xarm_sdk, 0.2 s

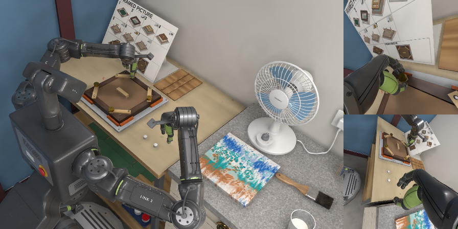R 332 -238 196, 0 -1 -100, 49 87 0, 31, tips 15 24 124, 23 70 125, 6 70 125, -10 41 66, -21 39 59. L 587 243 62, 1 -1 -100, -72 -70 0, 27, tips 15 -26 124, 24 -68 125, 7 -68 125, -10 -41 65, -22 -38 59. Base. Camera -357 -825 1191, 55 46 -70, 70 -71 8
right.set_servo_cartesian([332.0, -238.3, 195.9, -179.8, 0.2, 150.4])
right.set_gripper_position(272)
right.move_thumb(15.0, 23.9, 124.3)
right.move_index(23.3, 69.7, 125.1)
right.move_middle(6.1, 69.6, 125.5)
right.move_ring(-9.8, 40.6, 65.7)
right.move_little(-21.1, 39.5, 59.3)
left.set_servo_cartesian([587.5, 242.8, 62.4, 180.0, -0.8, -45.8])
left.set_gripper_position(243)
left.move_thumb(15.3, -25.6, 124.1)
left.move_index(24.0, -67.6, 125.5)
left.move_middle(6.6, -68.5, 125.2)
left.move_ring(-10.0, -40.6, 65.1)
left.move_little(-21.5, -38.3, 58.6)
base.move(0.0, 0.0, 0.0)

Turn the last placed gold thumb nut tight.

right.set_servo_cartesian([332.1, -238.9, 196.3, -179.9, 0.2, 150.4])
right.move_thumb(15.2, 24.0, 124.3)
right.move_index(24.1, 69.9, 124.8)
right.move_middle(5.6, 69.8, 125.6)
right.move_ring(-9.9, 40.6, 65.6)
right.move_little(-21.7, 39.5, 58.8)
left.set_servo_cartesian([586.4, 242.2, 63.6, 179.9, -0.1, -28.7])
left.set_gripper_position(161)
left.move_thumb(15.3, -29.5, 124.1)
left.move_index(24.0, -61.7, 125.5)
left.move_middle(6.6, -63.6, 125.2)
left.move_ring(-10.1, -40.7, 65.3)
left.move_little(-21.3, -39.2, 60.0)
base.move(-0.1, 0.1, 0.0)
